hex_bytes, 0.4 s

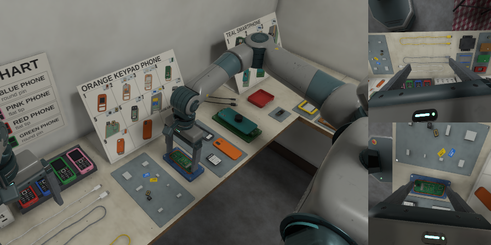R 25 770 660, 0 100 -1, -72 0 69, 111. L -313 589 315, 0 100 0, -63 0 -78, 128. Base. Camera 1616, 3 67 74, 100 -4 0

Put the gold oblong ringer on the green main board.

C878167D38087F751B8EE800800800800800800000800800800
